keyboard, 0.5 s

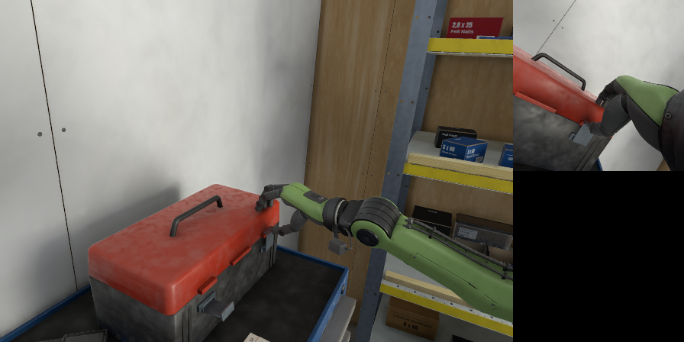R 43 335 645, -54 72 44, -55 -70 46, 42, tips 15 23 123, 21 80 126, 4 81 125, -13 77 121. Camera 489, 1 33 94, 100 -4 0

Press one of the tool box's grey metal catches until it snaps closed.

> f4 w1 i1 q1 j3 x5
